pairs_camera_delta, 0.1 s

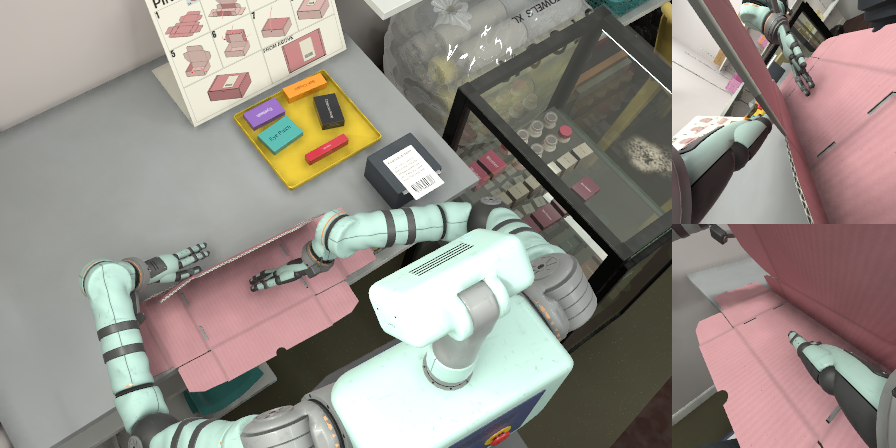R -96 161 1576, -9 94 33, -83 -25 50, 25, tips 46 87 62, 22 118 85, 7 133 78. L -322 106 1581, -3 31 95, -76 61 -23, 23, tips 42 -88 62, 23 -121 81, 4 -127 88. Base. Camera 2340, 7 -48 -87

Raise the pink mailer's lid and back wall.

R: position x=+1 y=+3 z=+6 rotation rx=-1.6 ry=+2.2 rz=-1.0 grip=-15 thumb thumb_x=+1 thumb_y=+0 thumb_z=+0 index index_x=+0 index_y=+2 index_z=-3 middle middle_x=-20 middle_y=-9 middle_z=+10 | L: position x=+12 y=+23 z=+0 rotation rx=+0.2 ry=+0.5 rz=+0.1 grip=+3 thumb thumb_x=+9 thumb_y=+3 thumb_z=-1 index index_x=+0 index_y=+0 index_z=+0 middle middle_x=+0 middle_y=-2 middle_z=-3 | base forward=+0 left=+0 turn_left=+0.0
